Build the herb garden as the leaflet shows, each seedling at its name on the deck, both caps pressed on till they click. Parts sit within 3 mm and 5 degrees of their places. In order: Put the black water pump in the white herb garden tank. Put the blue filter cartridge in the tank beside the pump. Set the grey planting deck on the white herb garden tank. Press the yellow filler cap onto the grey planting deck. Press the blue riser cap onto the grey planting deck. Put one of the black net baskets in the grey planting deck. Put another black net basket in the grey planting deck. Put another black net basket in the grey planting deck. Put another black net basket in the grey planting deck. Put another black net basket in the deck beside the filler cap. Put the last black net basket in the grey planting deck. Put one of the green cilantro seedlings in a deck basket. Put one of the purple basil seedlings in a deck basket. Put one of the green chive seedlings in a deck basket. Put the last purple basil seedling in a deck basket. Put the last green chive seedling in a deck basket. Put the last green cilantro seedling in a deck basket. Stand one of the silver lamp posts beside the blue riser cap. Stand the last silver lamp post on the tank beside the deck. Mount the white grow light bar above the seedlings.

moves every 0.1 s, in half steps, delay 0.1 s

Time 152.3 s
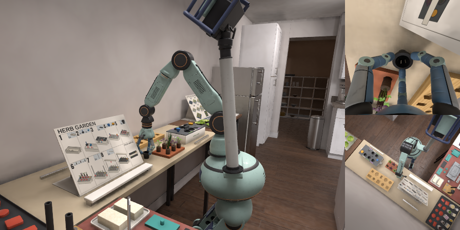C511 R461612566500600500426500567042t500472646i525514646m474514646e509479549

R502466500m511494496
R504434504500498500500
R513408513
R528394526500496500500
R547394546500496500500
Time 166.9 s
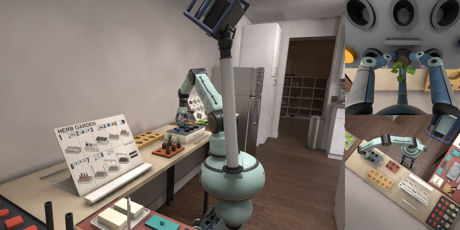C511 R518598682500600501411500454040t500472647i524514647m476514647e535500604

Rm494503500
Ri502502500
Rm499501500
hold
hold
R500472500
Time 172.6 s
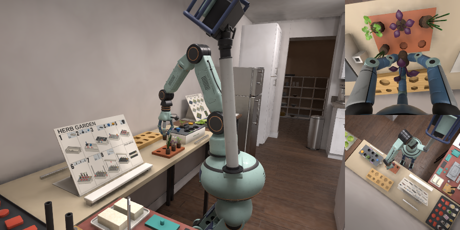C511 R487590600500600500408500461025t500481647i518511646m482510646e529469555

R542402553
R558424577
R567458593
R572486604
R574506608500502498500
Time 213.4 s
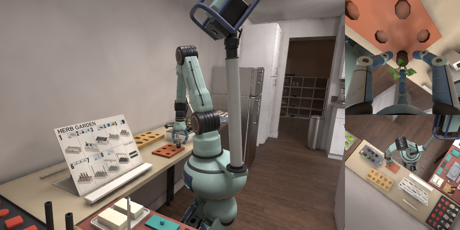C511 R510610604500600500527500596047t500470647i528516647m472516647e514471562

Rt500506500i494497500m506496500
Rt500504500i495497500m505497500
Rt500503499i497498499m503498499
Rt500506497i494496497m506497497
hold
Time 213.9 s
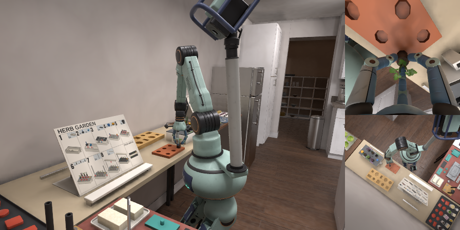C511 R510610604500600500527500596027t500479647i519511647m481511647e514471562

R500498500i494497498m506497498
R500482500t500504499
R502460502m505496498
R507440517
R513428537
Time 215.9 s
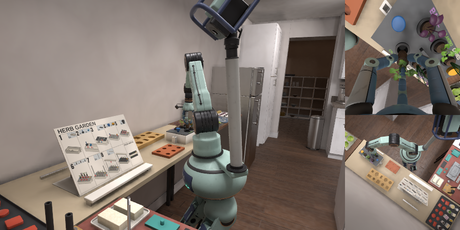C511 R527586654500600500530500595025t500480647i517510647m482510646e525479580

R498524500502500502500
R496548498502500504500
R498554498
R500550498
R500530500
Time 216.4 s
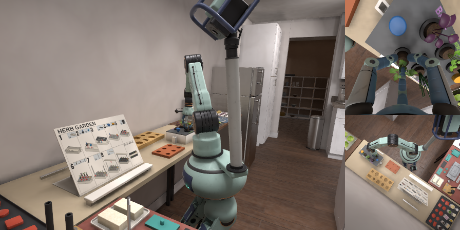C511 R527595654499600501530500595025t500480647i517510647m482510646e525481583

hold
hold
Ri495496498m506498498
Rt500503499i496497498m505498498
Rt500501499i499499499m501499499
Rt500499500i501501500m499500500
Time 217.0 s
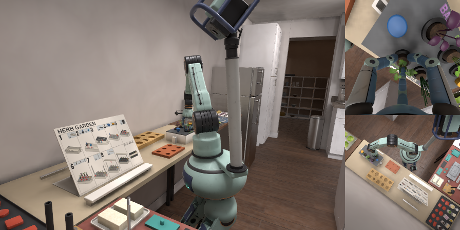C511 R526598654499600501530500595025t500480647i518510647m482511646e525482585

Rt500497500i502502500m497501500
Rt500495500i504503500m495502500
Rt500484500i513508500m486508500
Rt500482500i516509500m485509500
Ri512507500m489507500
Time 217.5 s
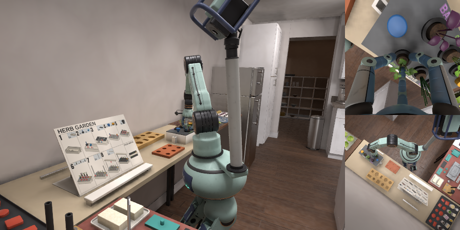C511 R526598654499600501530500595039t500472647i523514647m476513647e525482585

hold
hold
R500496500
R500478500
R500458500
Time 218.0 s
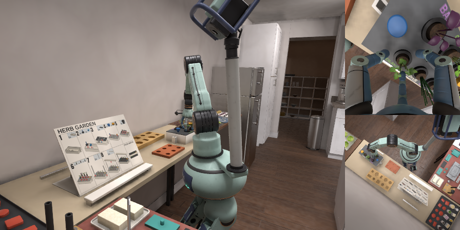C511 R526597654499600501530500595066t500459647i535521647m465520647e525482585

R500444498
R502440498
R502462500
R500488500
hold
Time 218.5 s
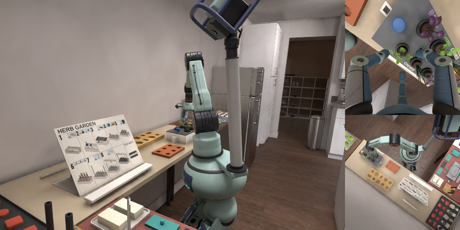C511 R527585654499600501530499595066t500459647i535521647m465520647e525478579

hold
hold
R500492500t500506500i495497500m505497500
R494482500t500512500i490494500m510494500
R471472488500494500500t500512500i489494500m510494500
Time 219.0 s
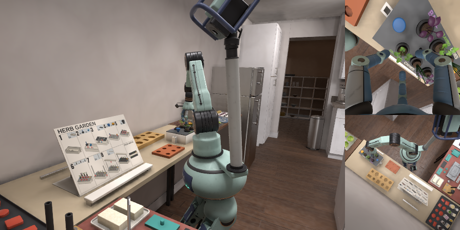C511 R527583654499600501530500595060t500462647i533519647m467519647e525478578

R442464473500488500500t500503499i496498499m504498499
R413474457500484500500t500505499i494496498m507496498
R394492446500482500500t500502500i498499500m502499500
R386506441500482500500t500505499i495497499m505497499
R387512437500482500500t500500501i500500501m500500501
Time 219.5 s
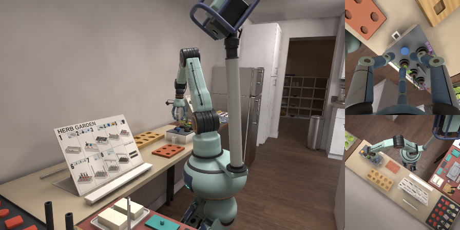C511 R506578644499600501517499598039t500473646i523514646m477513646e519474569

R389514435498482502500t500502499i497498499m503498499
R389516433498482502500t500499501i501501501m499501501
R393518434500482502500
R393520432500480502500i502501501
R391520429498480500500
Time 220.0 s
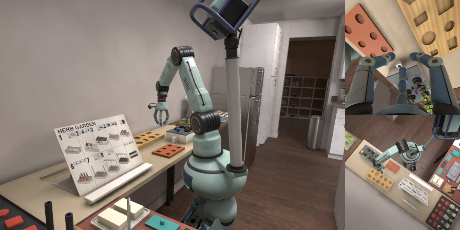C511 R476582626499600501500499600037t500473647i523513646m477513646e508473560

R393520428498480500500
R395520426500478502500
R399520426500480502500
R397522426498480502500
R397522426498478502500
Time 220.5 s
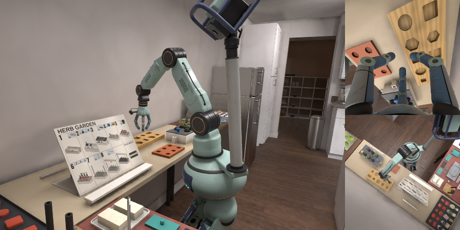C511 R447588606500600501481499598038t500473647i523514647m477513647e497475554

R400520422498478502500
R402520420500478502500
R402520418500478502500
R404520418498478502500
R404520418498476500500
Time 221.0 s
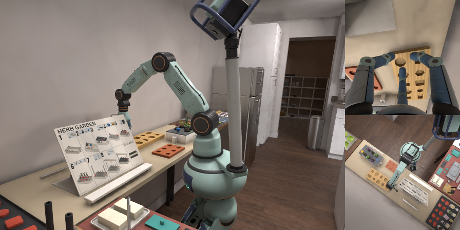C511 R419593584500600501461499592038t500473647i523514647m477514647e484482548

R402518414500474500500
R406518413500476502500
R409518411498476502500
R411516411498474502500
R409516409500472502500
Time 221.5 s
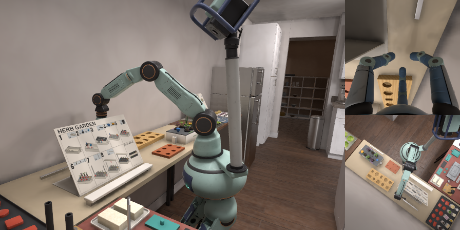C511 R394598560500600500440500580038t500473647i523514647m477514647e469493541

R411516407500472502500
R415518405500472500500
R421518406500472500500
R429522410498474502500
R447528432498476502500
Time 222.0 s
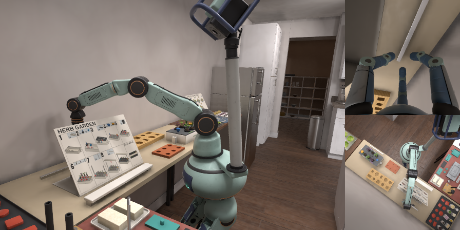C511 R370603534501600501421500561038t500473647i523514647m477514647e455513530

R469530458500482502500
R486520479500490502500
R494506494
hold
hold
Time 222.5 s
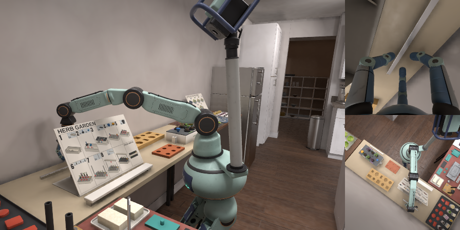C511 R364608526500600500415500552038t500473647i523514647m477514647e449527525

hold
R500522506500498500500
R501546510
R499554508
R500548502
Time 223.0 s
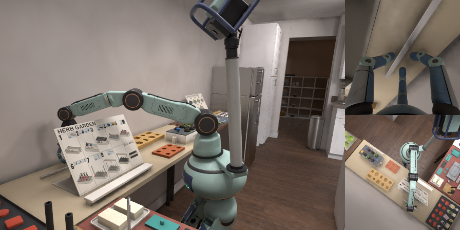C511 R364614527500600500414500552038t500473647i523514647m477514647e448529526

R500528500
hold
hold
Rt500506500i496497500m504497500
hold
Rt500506500i495497500m504497500
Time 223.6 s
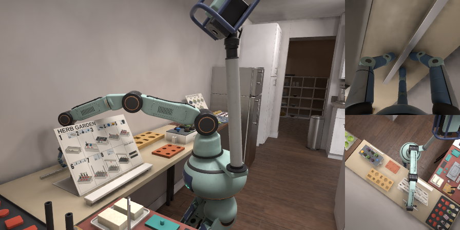C511 R364619528500600500414500552036t500474647i523513647m478513647e448532526

Rt500506500i495497500m504498500
Rt500506500i495498500m504498500
Rt500506500i495497500m505498500
Rt500500499i495497500m502499500
Rt500503499i498498499
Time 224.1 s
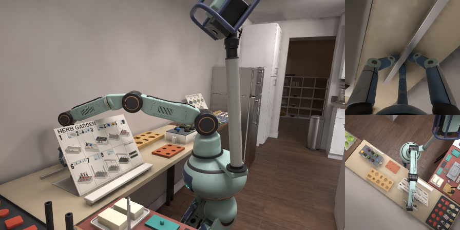C511 R364619528500600500414500552021t500483648i516510647m484510647e448532526

Rt500513494i487491492m513491493
Rt500524488i476485483m524485483
R500496500t500529482i471481476m530481476
R500474500t500529481i480481482m520482482
R500444502498502500500i478482479m522482480
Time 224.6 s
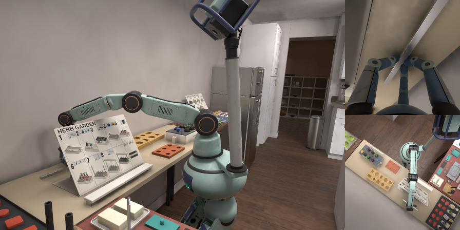C511 R364619528500600500414500552008t500484647i505508643m494508643e448532526

R507414511494512496500t500528482
R515390519491520491500t500528483
R524382528489526489500
R531380537489530489500
R539380541487532487500
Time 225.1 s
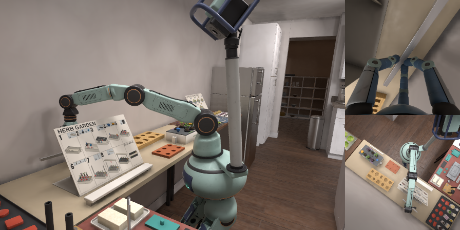C511 R367595531504600494422507563008t500485646i505509643m495509643e451522530

R543386541485534487500
R547384544483538487500
R551388544483538485500
R557388544483540485500
R561392545481542485500
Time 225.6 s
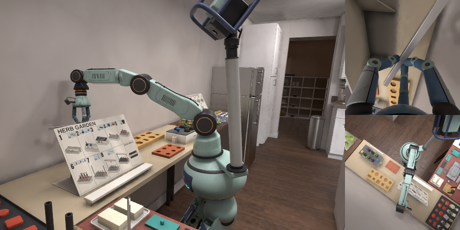C511 R379563542510597478448524582008t500485646i505509643m495509643e457510540

R565400545481544485500
R569406547481546485500
R575412546479546484500
R577420546479546486500
R577432546479544486500
